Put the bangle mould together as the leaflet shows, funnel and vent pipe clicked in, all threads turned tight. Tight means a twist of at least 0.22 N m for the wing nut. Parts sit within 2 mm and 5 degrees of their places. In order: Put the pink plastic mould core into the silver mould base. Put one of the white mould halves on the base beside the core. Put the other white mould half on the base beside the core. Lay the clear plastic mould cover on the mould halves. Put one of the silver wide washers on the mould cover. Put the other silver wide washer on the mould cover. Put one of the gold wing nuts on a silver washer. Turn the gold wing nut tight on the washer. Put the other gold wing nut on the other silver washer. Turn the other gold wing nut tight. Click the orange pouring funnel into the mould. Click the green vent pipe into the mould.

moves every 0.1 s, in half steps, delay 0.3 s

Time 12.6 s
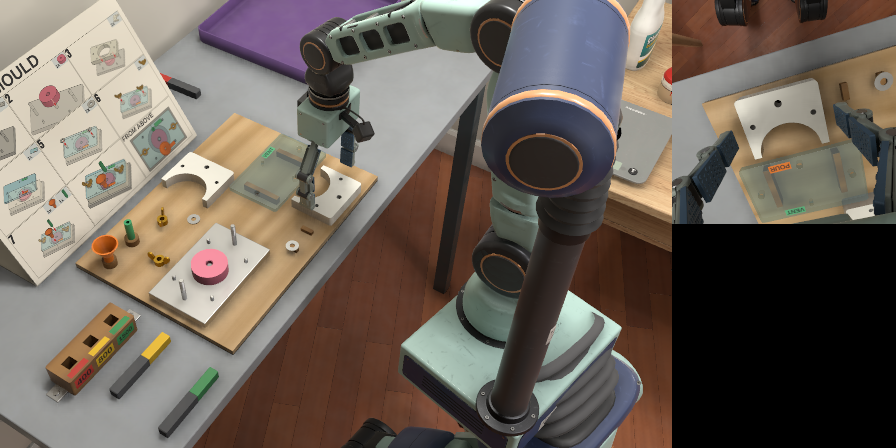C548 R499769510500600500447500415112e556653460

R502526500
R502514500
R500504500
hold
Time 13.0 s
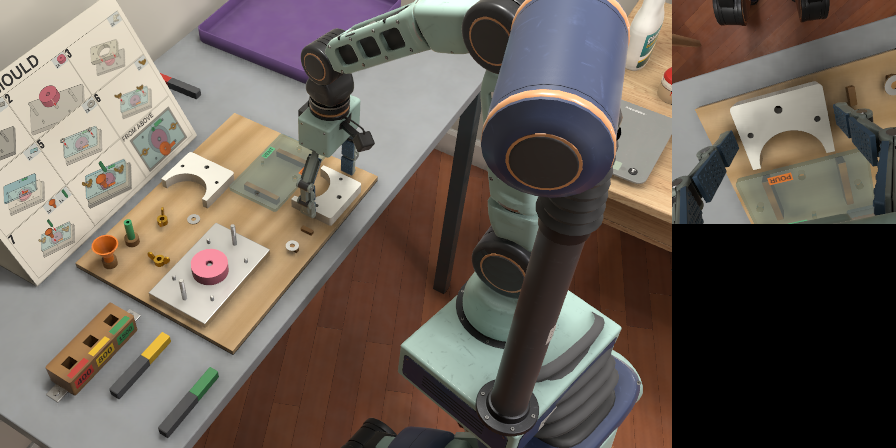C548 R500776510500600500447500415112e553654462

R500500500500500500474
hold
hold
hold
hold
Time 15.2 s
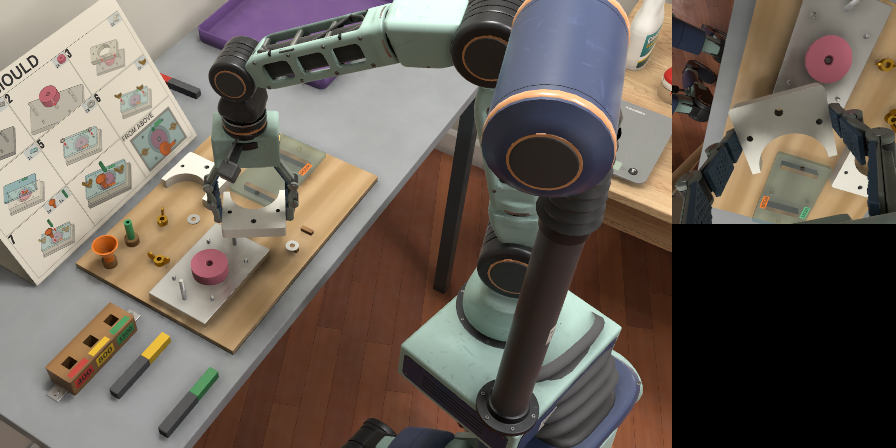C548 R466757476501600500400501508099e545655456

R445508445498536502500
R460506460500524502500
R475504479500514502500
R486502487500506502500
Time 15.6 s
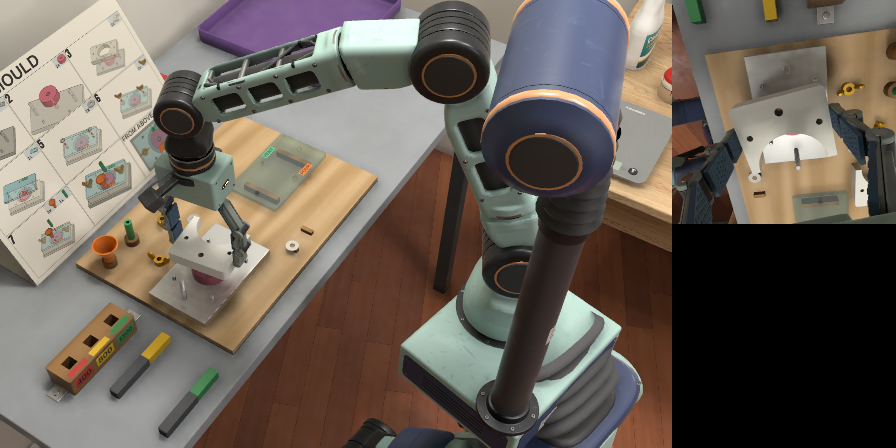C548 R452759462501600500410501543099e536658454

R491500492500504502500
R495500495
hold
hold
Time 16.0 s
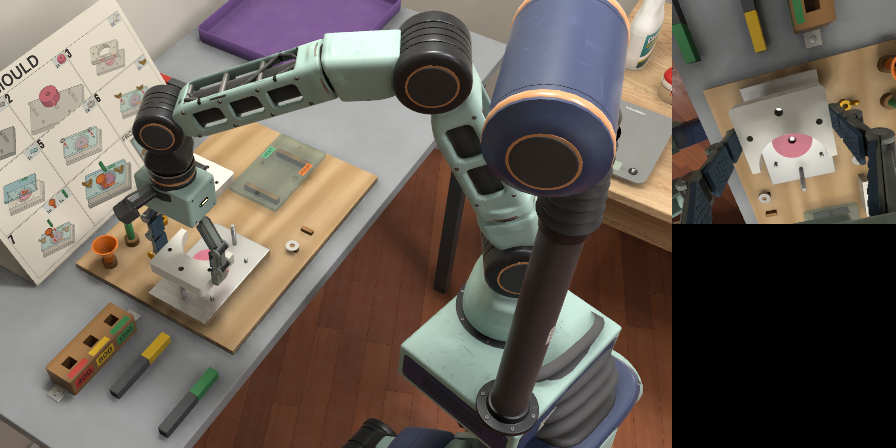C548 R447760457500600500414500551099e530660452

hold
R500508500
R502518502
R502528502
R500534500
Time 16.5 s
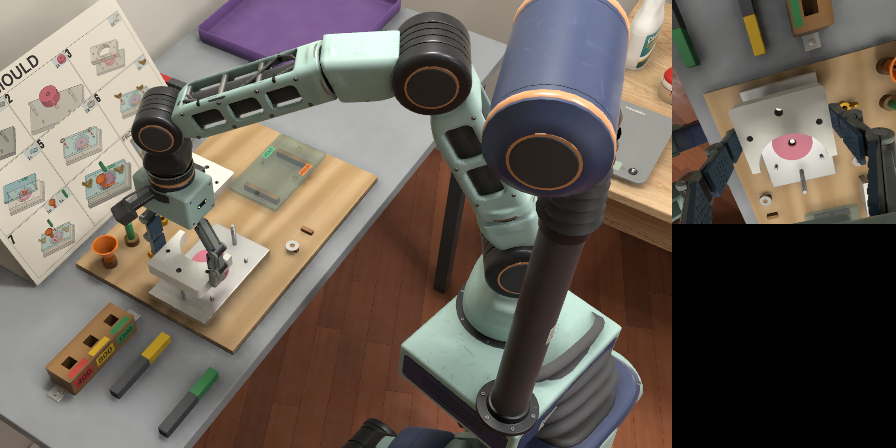C548 R447760457500600500414500552099e530661452

R500538500
R500536500
R500530500
R500524500
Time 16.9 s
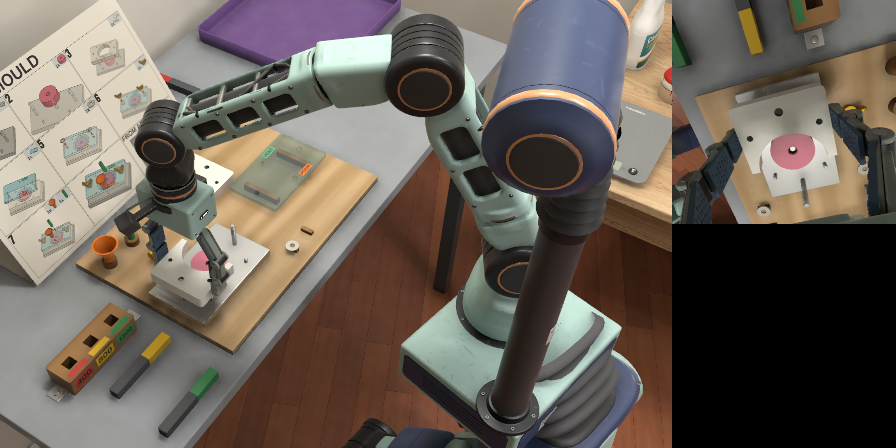C548 R447767457500600500414500552099e528662452

R500512500
hold
hold
R500502500500500498510
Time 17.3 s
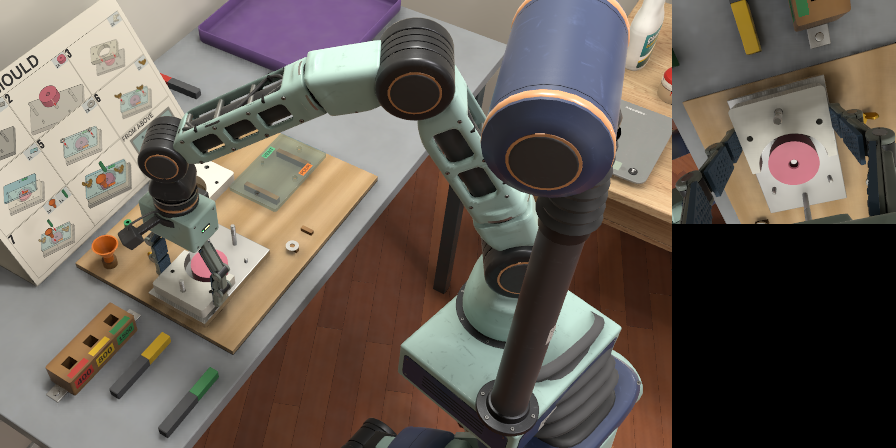C548 R447773457500600500414500552099e526663452

hold
hold
hold
hold
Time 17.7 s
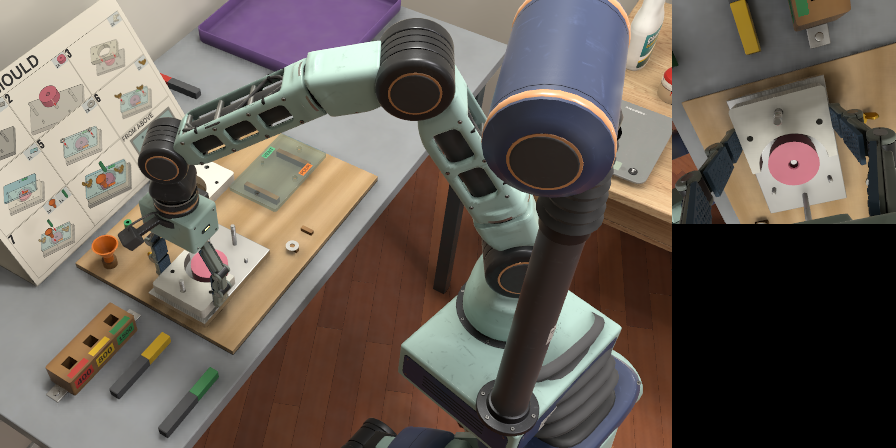C548 R447773457500600500414500552102e525663452

hold
R500474502
R500450510
R496438544
R489444581
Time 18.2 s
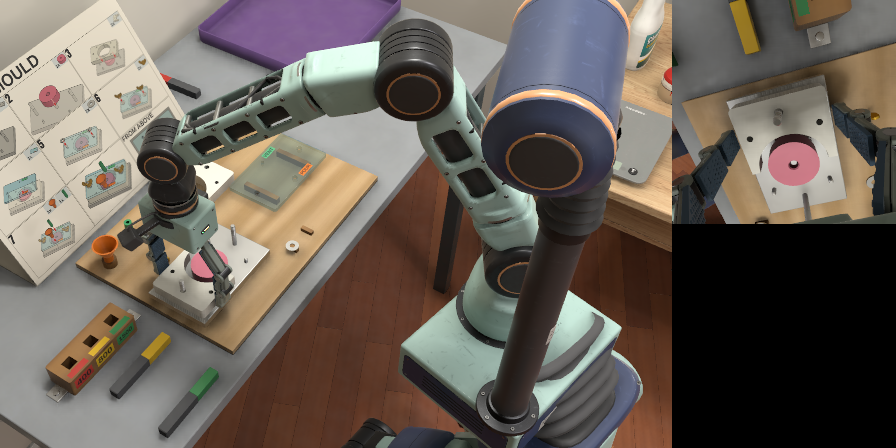C548 R447771457500600500414500552109e526663452

R485462607498500500500
R485486615
R484504621
R484514623502500500503
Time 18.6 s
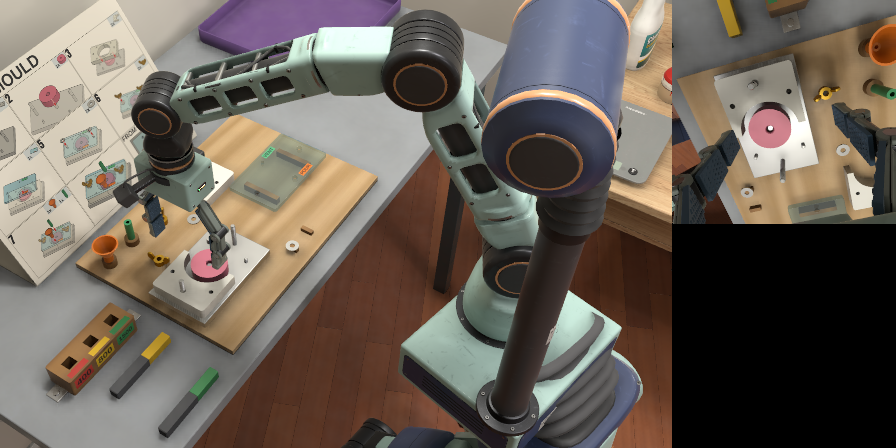C548 R445760469500600500414500552109e528662454

R482526621
R484536613
R487540593
R492536568
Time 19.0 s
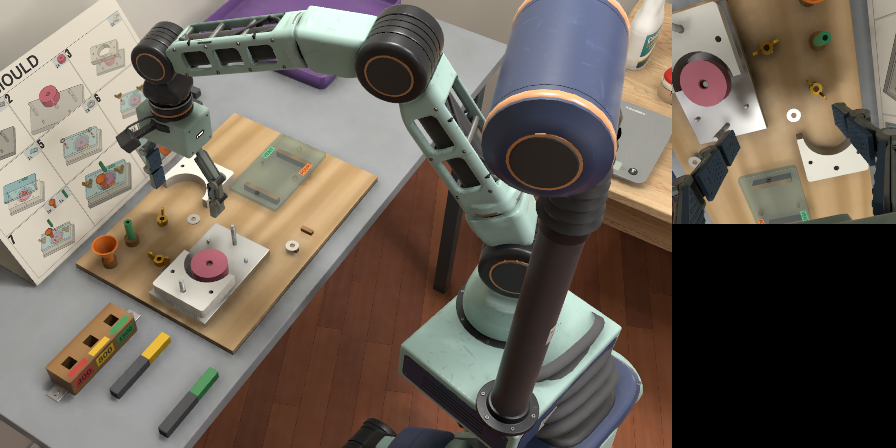C548 R442761496500600500414501551111e522666463

R495522538
R498510514
hold
hold
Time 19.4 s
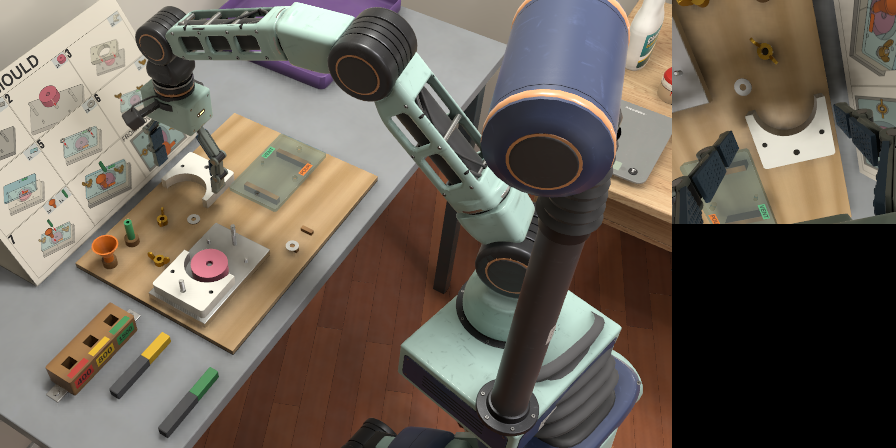C548 R439769514501600500414501551112e514674473

hold
R502514500
R502530500
R502534500
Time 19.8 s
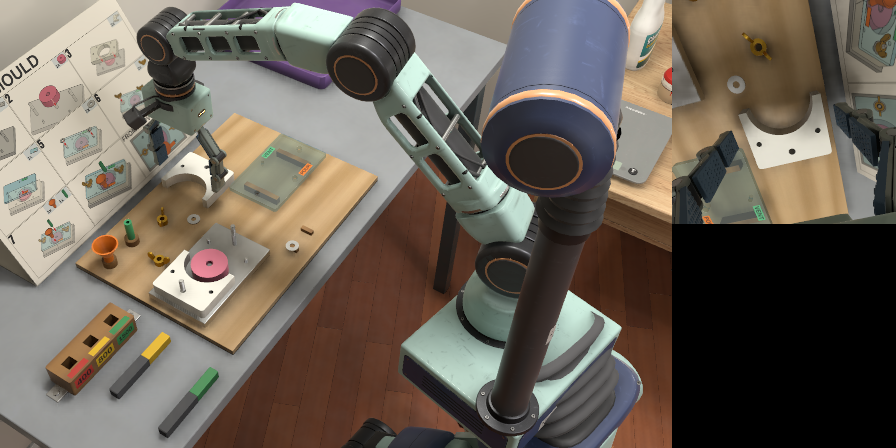C548 R439770515500600500414500551112e514675474

R502526500
R500514500
hold
R500500500
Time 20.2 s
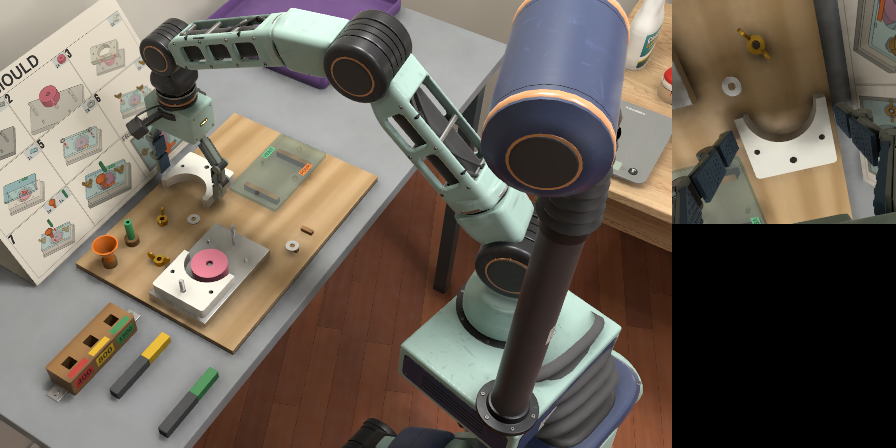C548 R440775515500600500414500551112e513676475

R500500500500500500474
hold
R500500500
hold
hold
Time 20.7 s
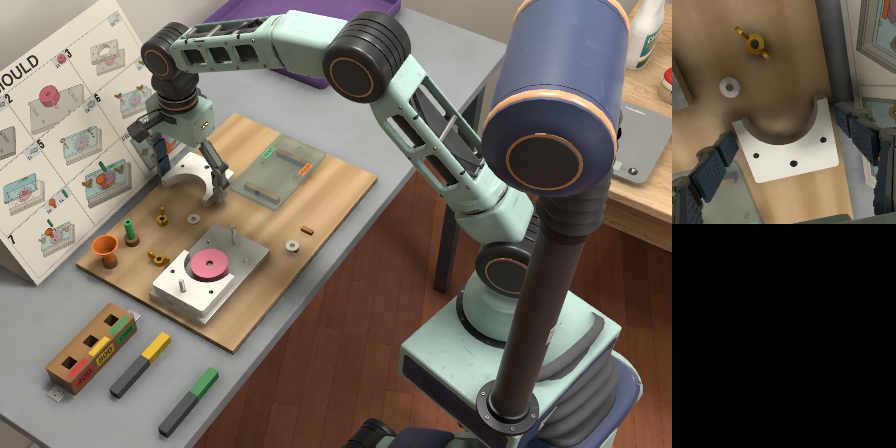C548 R440776515500600500414500551112e512676475

hold
hold
hold
R500474500
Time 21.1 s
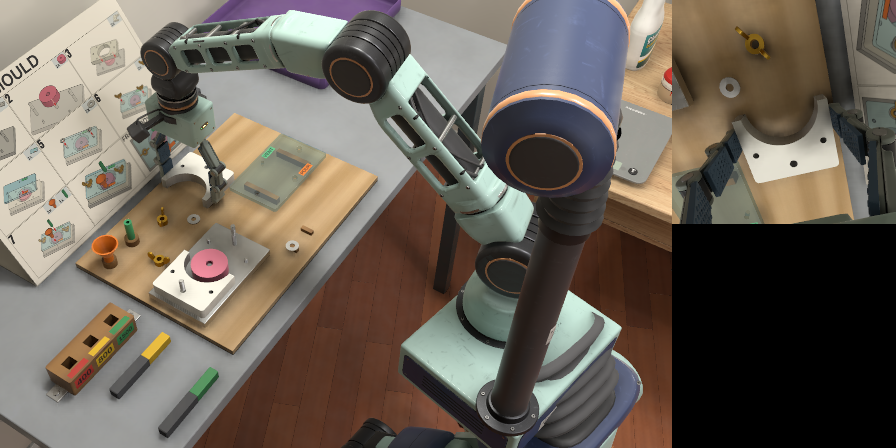C548 R440776515500600500414500551099e512676475

R503444494
R511418472
R520414445
R532438414
R540470391
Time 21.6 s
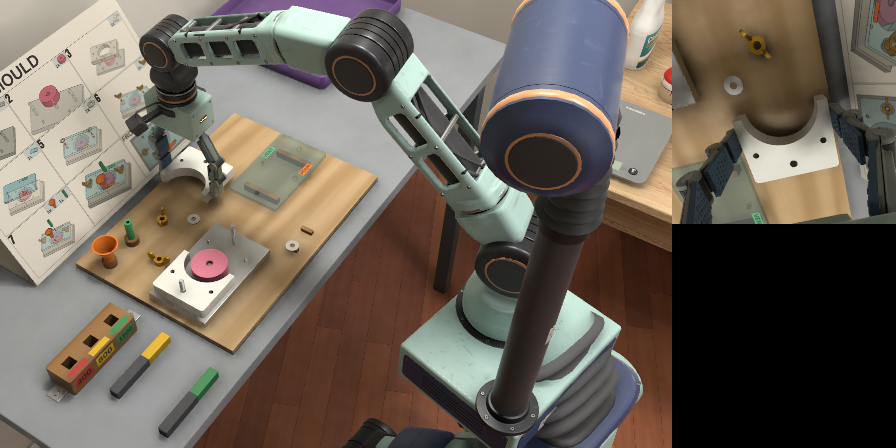C548 R440771515500600500414500551099e514675474

R544494382
R543504386
R535508405
R528508426
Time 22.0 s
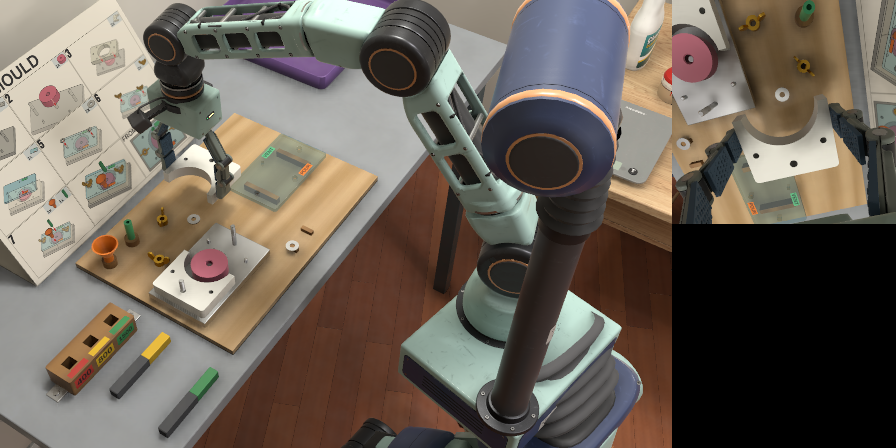C548 R447758494499600501414499552099e528662461

R519508451
R511504472
R504502487
R501500494
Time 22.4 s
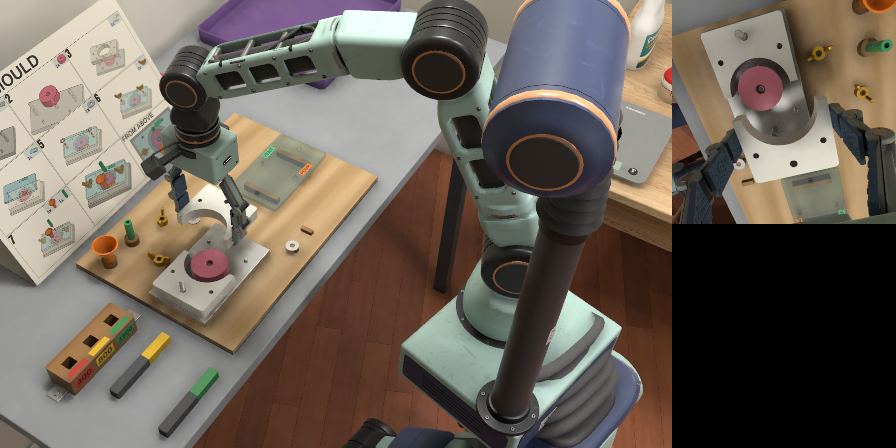C548 R455759475500600501414500551099e536658455

R500500498
hold
hold
R500508500
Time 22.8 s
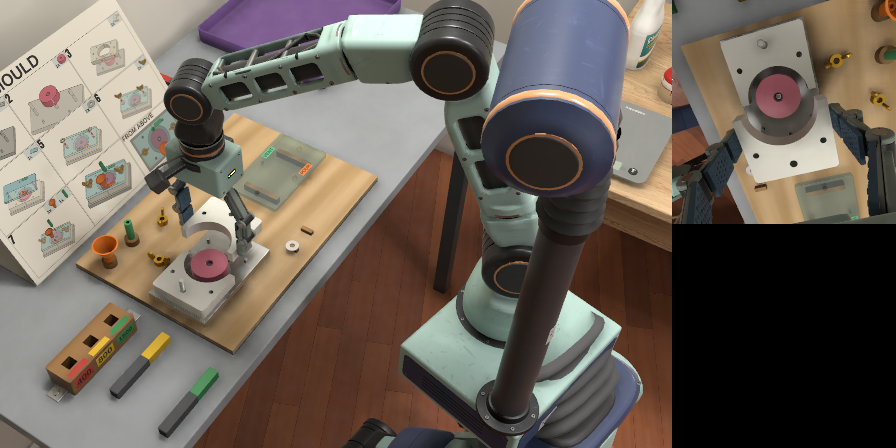C548 R456760472500600500414500551099e536658455

R500518500
R500528500
R500536500
R500538500
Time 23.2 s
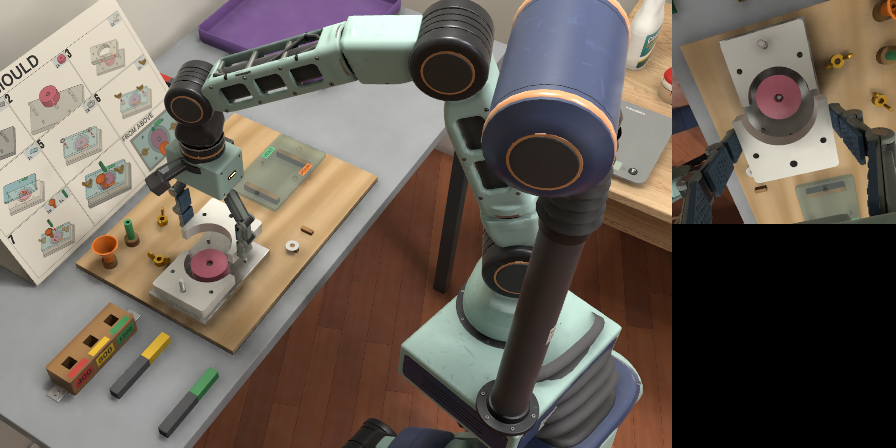C548 R456761472500600500414500551099e536658455

R500534500
R500530500
R500524500
R500514500
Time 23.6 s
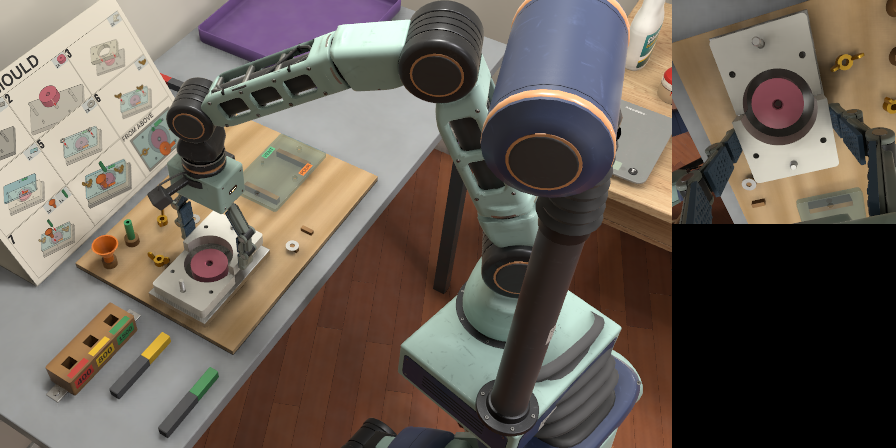C548 R456770472500600500414500551099e532660456

hold
hold
R500502500500500500510
hold
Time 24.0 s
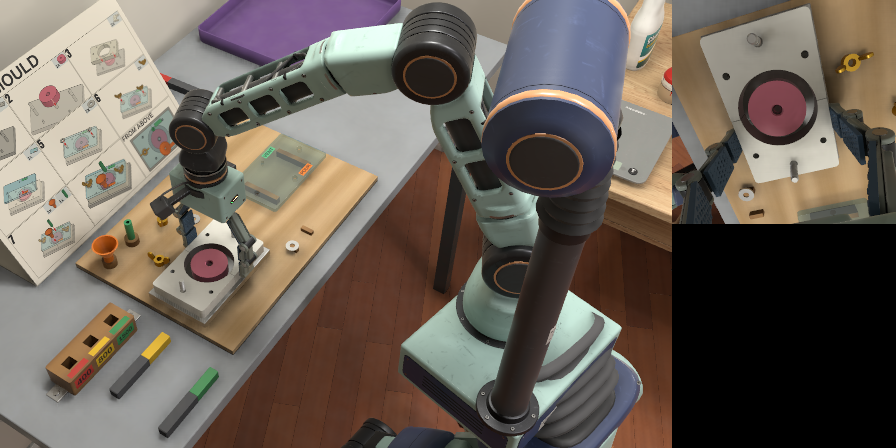C548 R456773472500600500414500551099e531660456

hold
hold
hold
hold
R500478500
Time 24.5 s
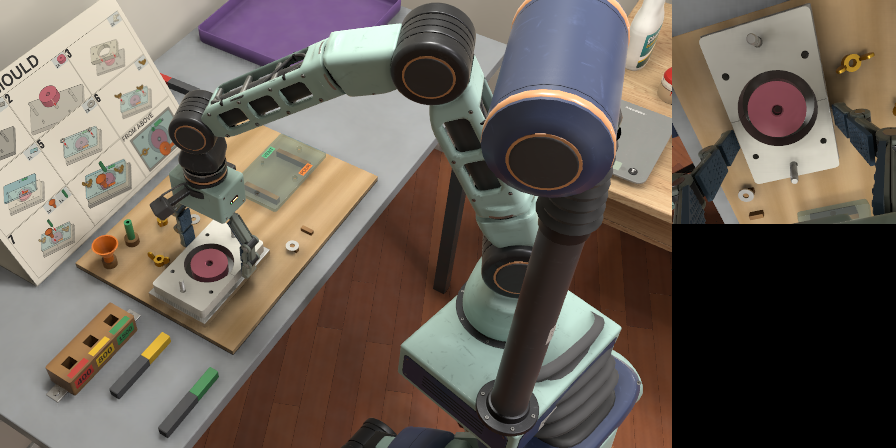C548 R455773472500600500414500551109e531660456

R503458507
R517462540
R531482577
R540496597
R543502601
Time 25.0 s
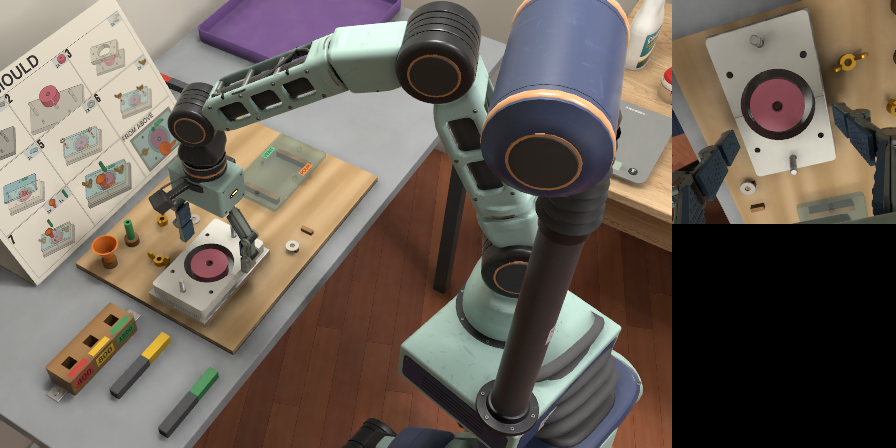C548 R456768472500600500414500551109e533659456

R542506603
R542508603500500500503
R541508601
R541508599
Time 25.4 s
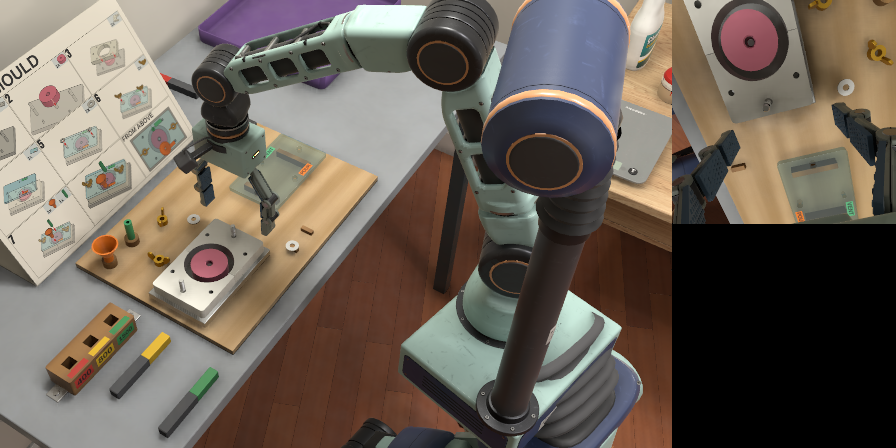C548 R465767494500600500414500551109e537658462

R534508581
R526506561
R514504537
R505500515
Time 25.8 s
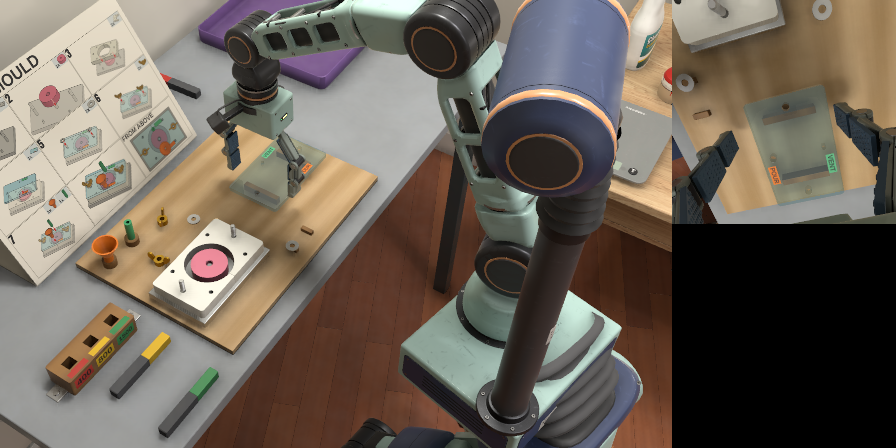C548 R474768516500600499414500551112e537660469

R502500502
hold
R500500500
hold
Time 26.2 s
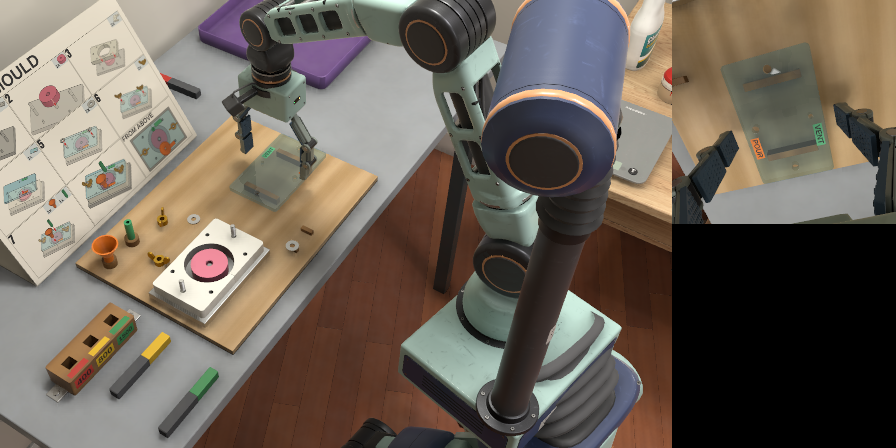C548 R476769523500600499414500551112e536660470

R500502500
R502510500
R504518501
R502522500
R502520500
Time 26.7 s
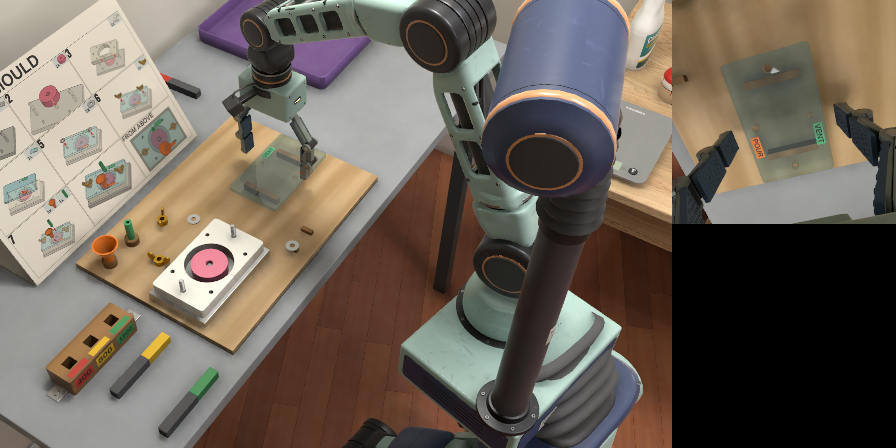C548 R477769523500600500414500551112e536661470

R502514500
R500506500
hold
R500500500500500500474
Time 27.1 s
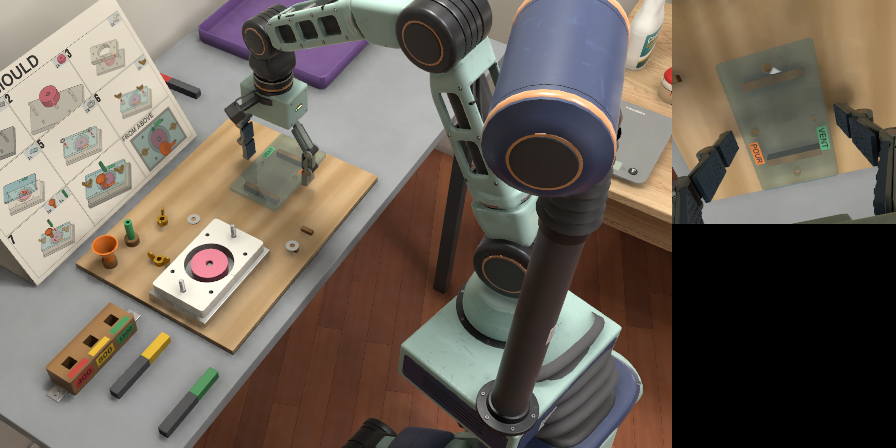C548 R477773523500600500414500551112e535661471

R500500500
hold
hold
hold
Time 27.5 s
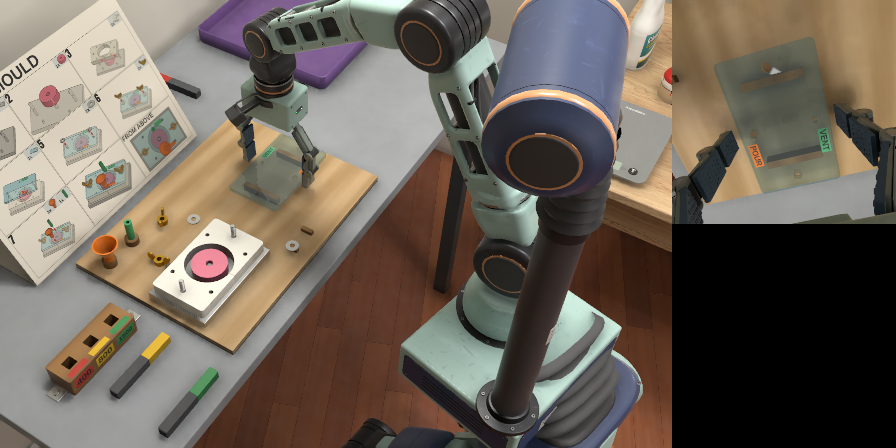C548 R477774523500600500414500551112e535661471

hold
hold
hold
R499476496
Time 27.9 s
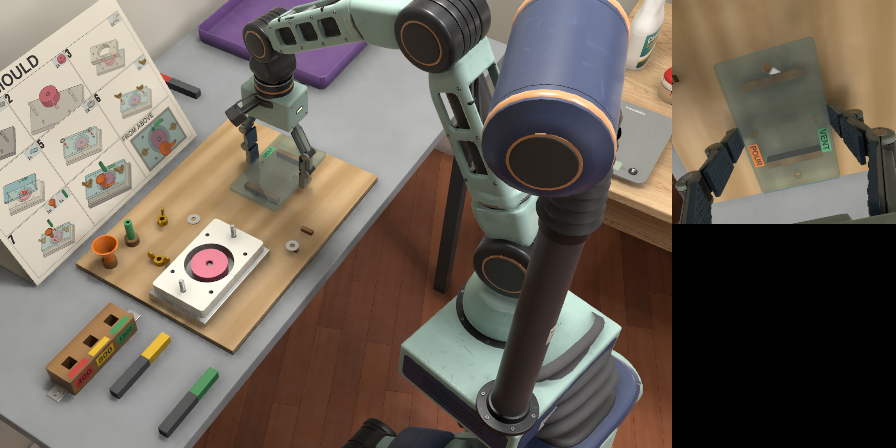C548 R477774523500600500414500551099e535661471

R494450487
R483434460
R468438429
R458456407
R454478394
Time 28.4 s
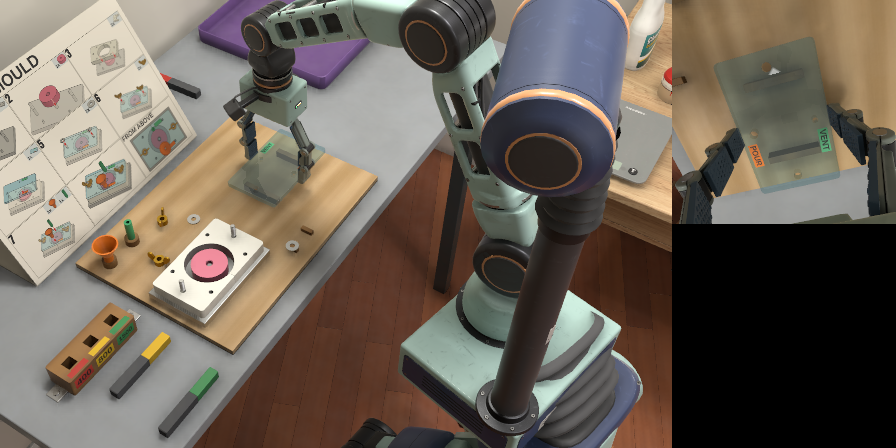C548 R476767521500600500414500552099e538659468

R451494388
R451500388
R451504390
R452504394
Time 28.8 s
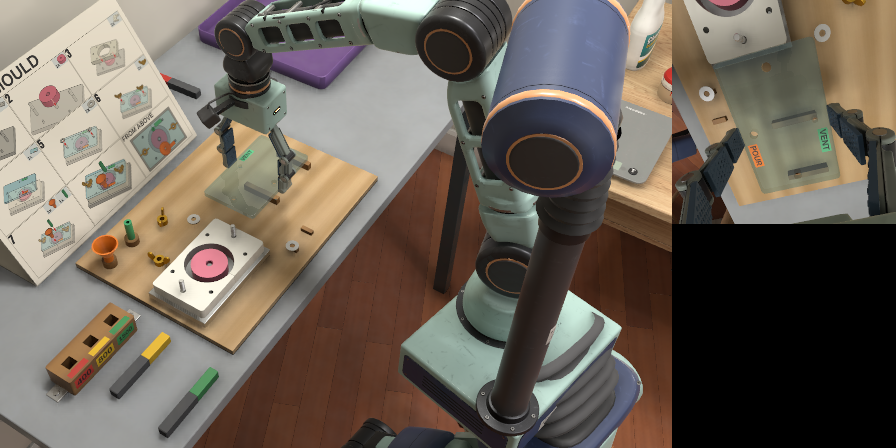C548 R468759503500600500414500552099e540657462

R461506412
R471506434
R481504460
R488502476
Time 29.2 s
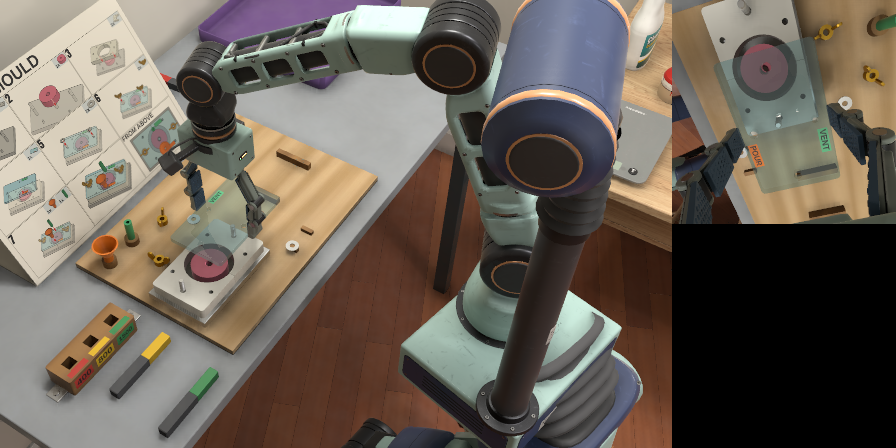C548 R458760478501600500414500552099e537658457

R494500487
R497500493
hold
hold
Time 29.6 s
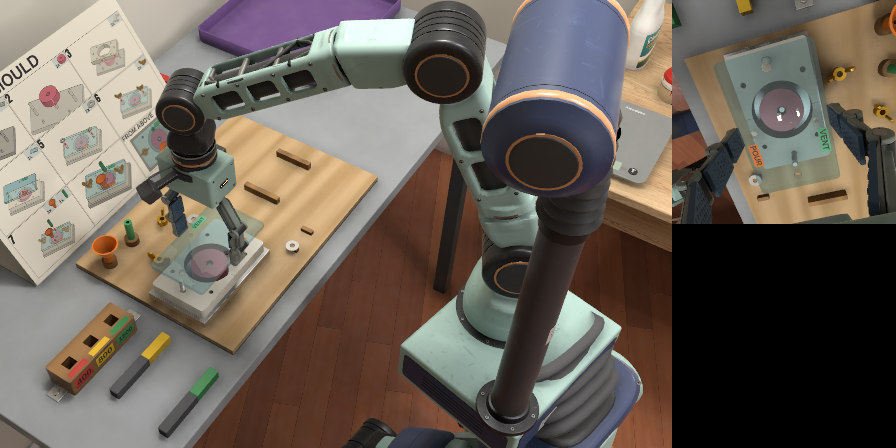C548 R453761467500600500414500551099e534659454

R500498500
hold
R500500500
R500508500
R502516500
R502522500
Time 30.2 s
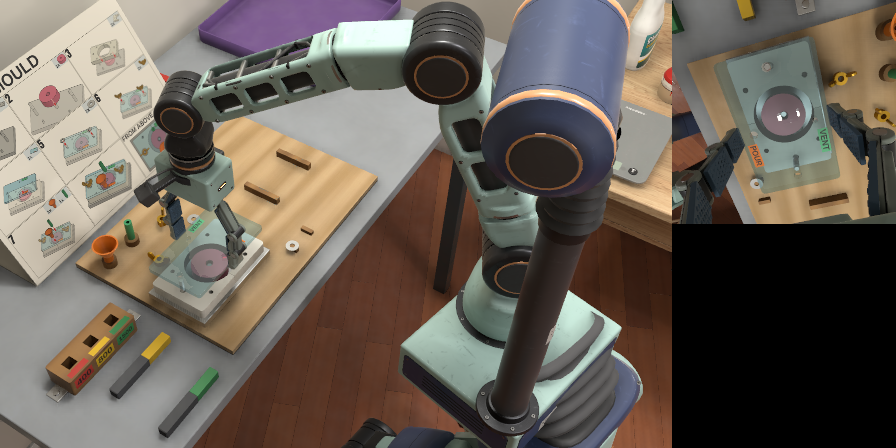C548 R452761467500600500414500551099e534659454

R500526500
R498526500
R500522500
R500512500
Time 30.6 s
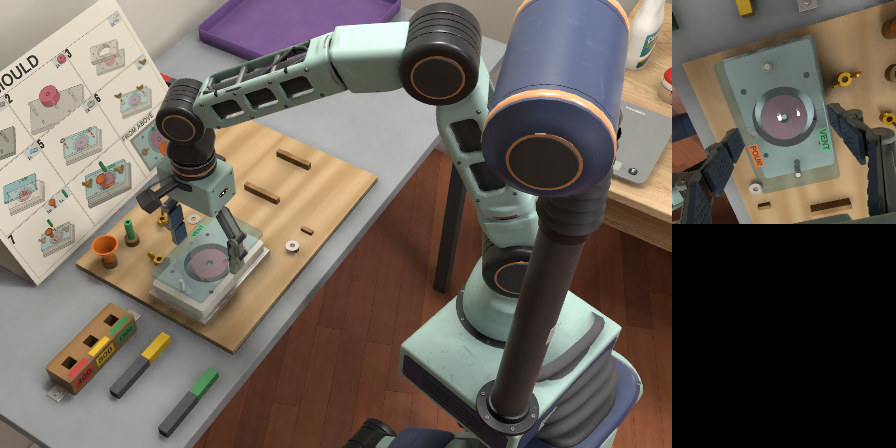C548 R453765467500600500414500551099e533659454

hold
hold
R500500500500500500511
hold
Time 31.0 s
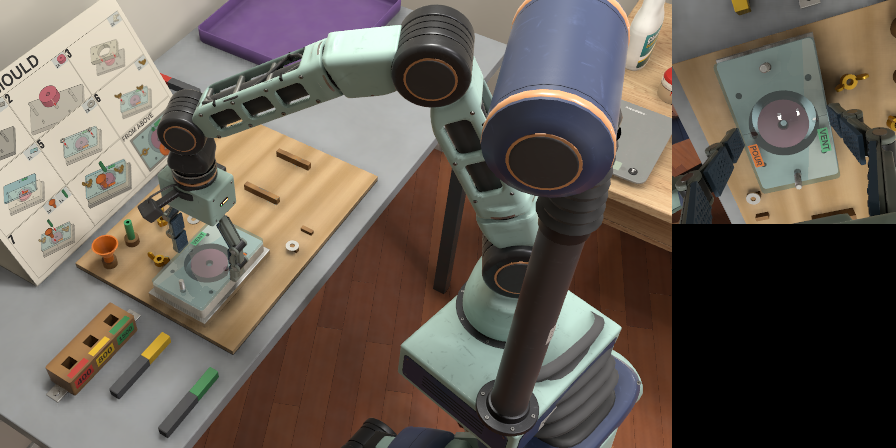C548 R453769467500600500414500551099e531660455

hold
hold
hold
hold
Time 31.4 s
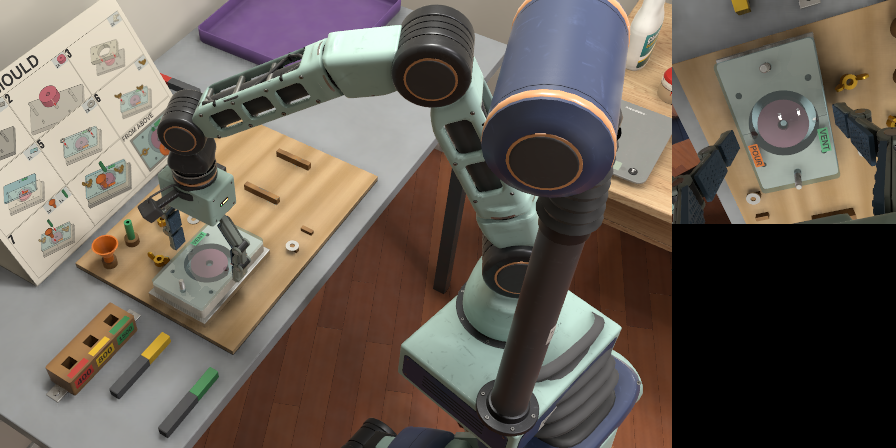C548 R453769467500600500414500551110e531660455

R500478502
R499456508498498502487
R490448531491488504500
R480456555482478509469
R475472573469472513500
R474486575458468517476
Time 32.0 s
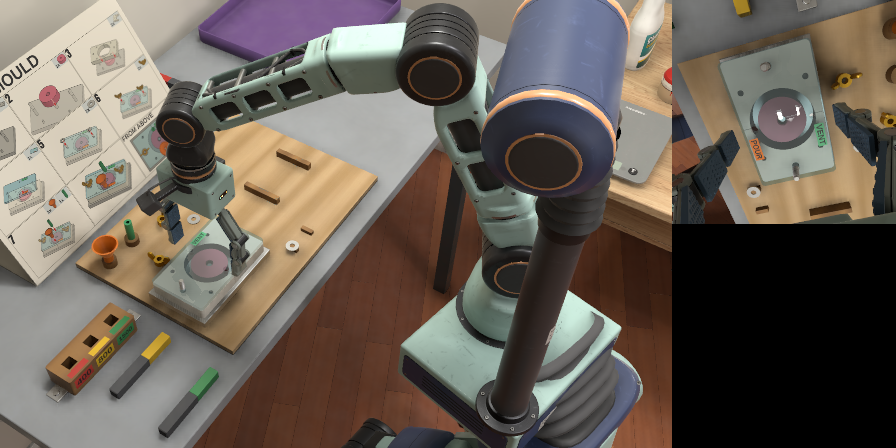C548 R452764468499600499414500551109e533659455

R473498572452466518500
R474506566449466515473
R477520561447468511500
R480532557450472507477
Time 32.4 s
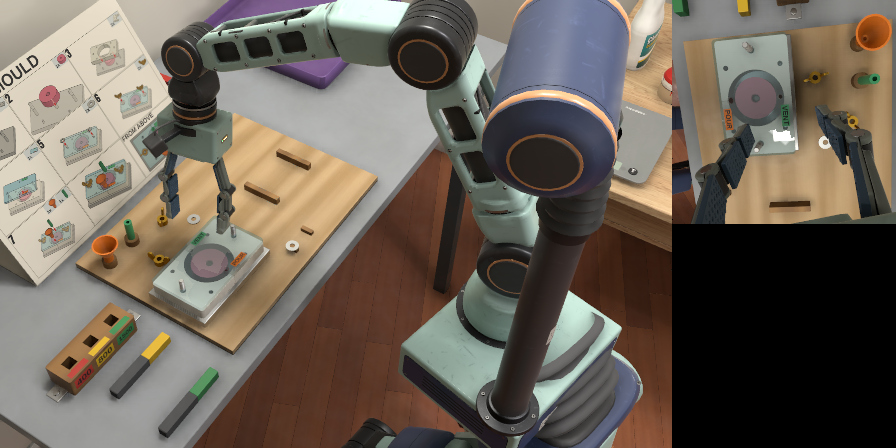C548 R447757483492596473405500530067e528664471

R487542538459478505500
R492544521469484503494
R497532508482492501500
R500516502
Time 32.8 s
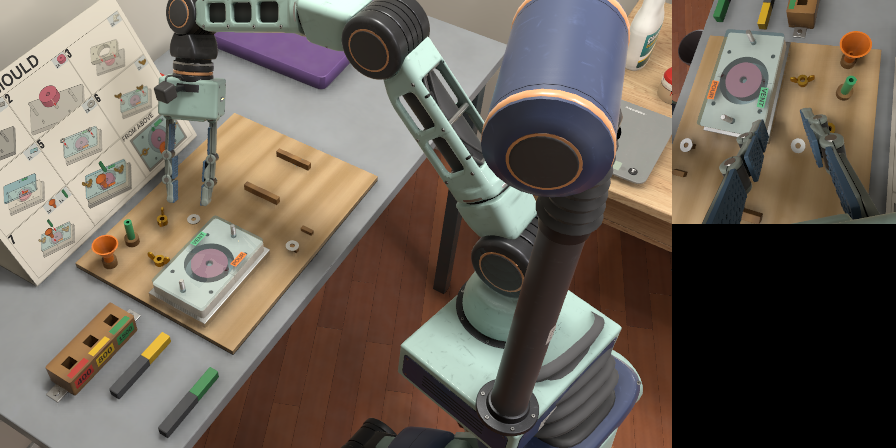C548 R443761495495581441400500509037e517680490

hold
R500502498500500500500
hold
hold
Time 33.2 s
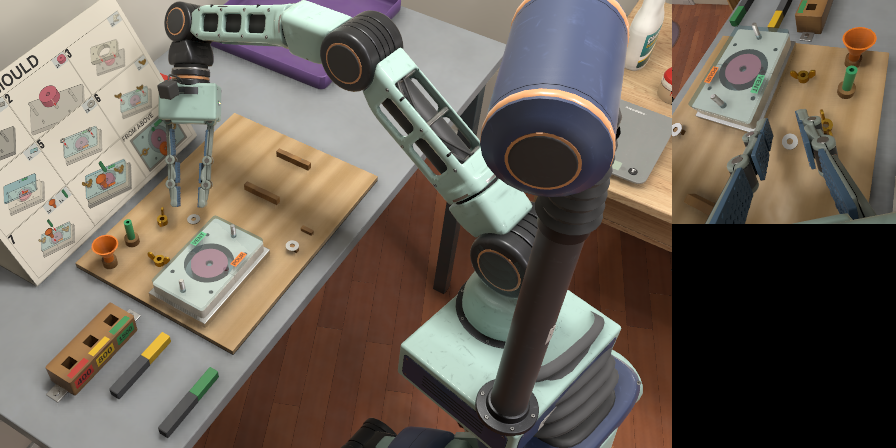C548 R442768498499571429400500502032e512693499

R500518500
R502538500
R502542500
R502532502
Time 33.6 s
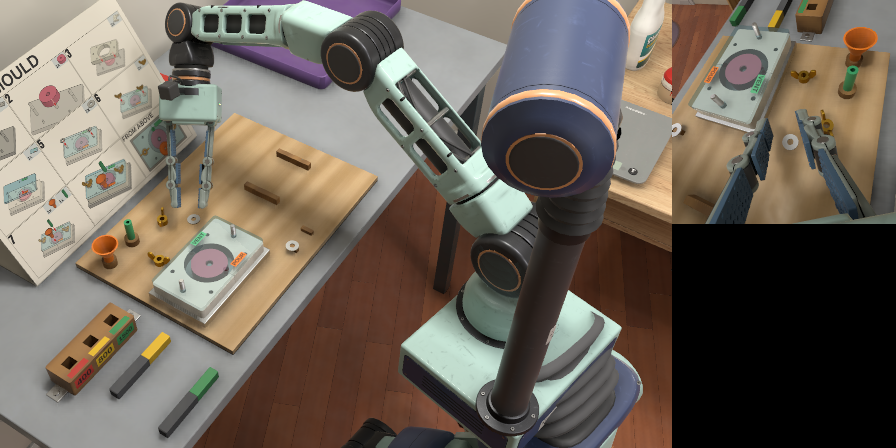C548 R442768498499571429400500502032e511693499

R502520502
R500510500
hold
hold
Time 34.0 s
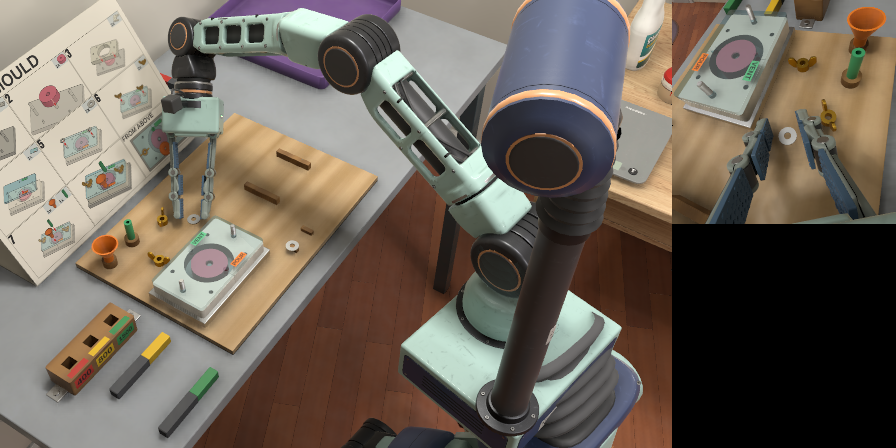C548 R442776498499571429400500501032e510695500

R500504500500500500490
R500504500500500500490
R500504500500500500490
R498504500502500500488
hold
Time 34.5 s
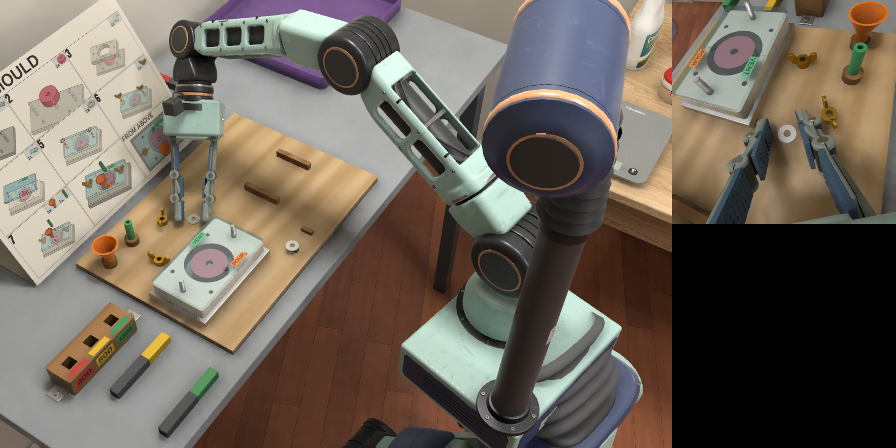C548 R442776498499571429400500501031e510695501

hold
hold
hold
hold
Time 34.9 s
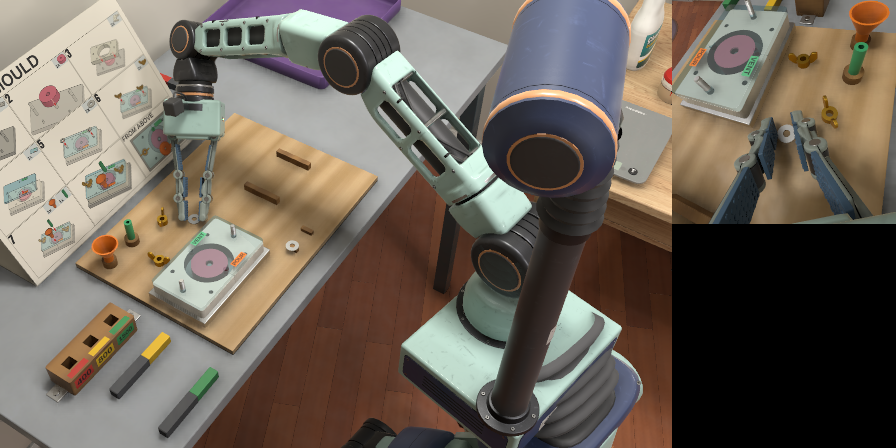C548 R442776498499571429400500501020e511695500

hold
R498480500500502500500
R500452498
R514422488
R519424483
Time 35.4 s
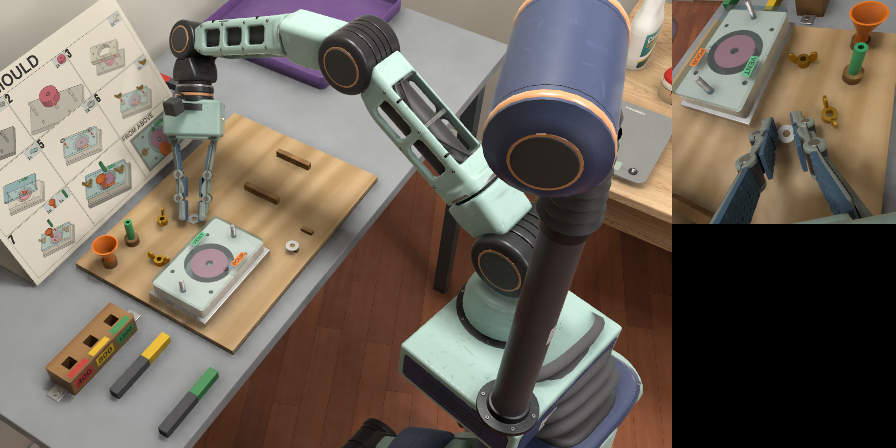C548 R442776498499571429400500501019e510695500

R512460490
hold
hold
hold
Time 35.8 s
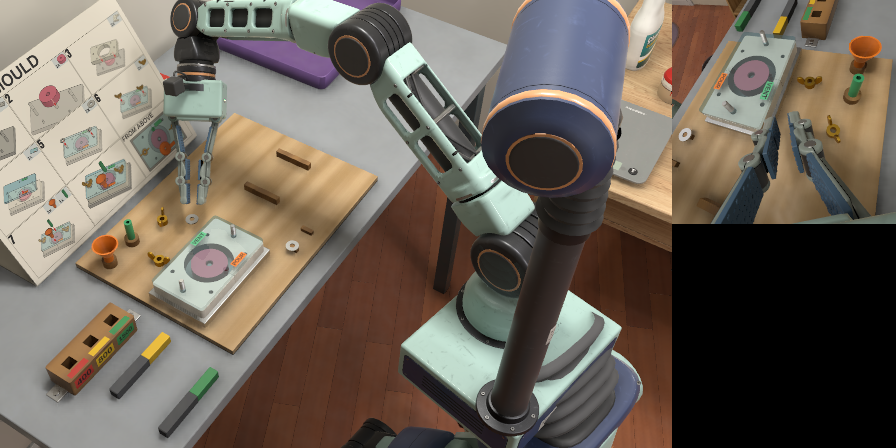C548 R444763496498571430400499502014e515687497

R488520508500500500517
R477538514500498500518
R480534511
R491516504
